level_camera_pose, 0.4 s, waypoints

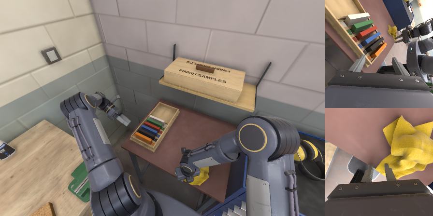R 124 763 241, 5 100 1, 98 -5 21, 32. L -214 646 524, 76 54 -36, 10 -64 -76, 78. Base. Camera 777, 0 70 71, 100 0 0
R531691310505600501598495521032 L446662381576554464510436424078 B500500500

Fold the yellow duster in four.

R531691310505600501598495520000 L446662381576554464509436424078
